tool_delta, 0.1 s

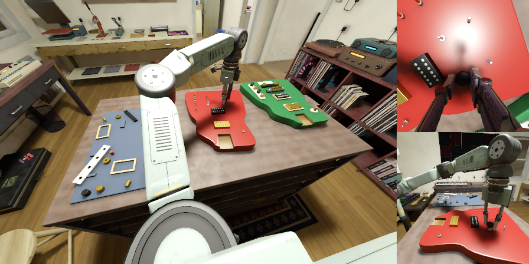R 135 379 579, 0 100 0, 43 0 90, 27. Base. Head -14 48. Camera 467, 0 74 67, 100 0 0

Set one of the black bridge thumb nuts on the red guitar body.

R500501512500500500473 E500500
